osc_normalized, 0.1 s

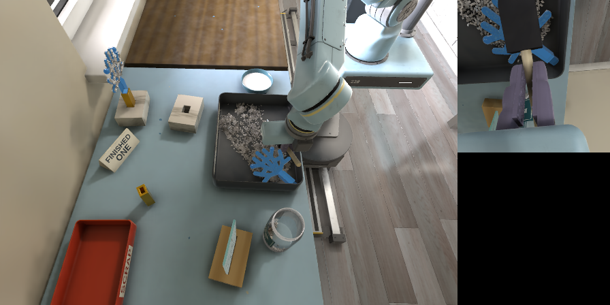R 551 -351 117, -8 -1 -100, -9 100 0, 9. Base. Camera 865 -497 614, -51 0 -86, -2 100 1

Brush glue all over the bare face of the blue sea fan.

[-0.157, -0.010, 0.009, 0.001, -0.005, 0.086, 1.00, 0.000, 0.000, 0.000]
